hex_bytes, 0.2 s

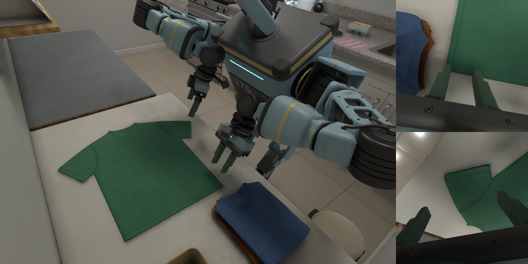R 6 514 769, -31 95 -3, 6 -1 -100, 110. L 104 548 496, -35 91 -24, -56 0 83, 36. Base. Camera 626, 4 65 76, 100 -6 0

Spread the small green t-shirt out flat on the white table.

7E07F582182B77980E000800800800800800800AD4800800800
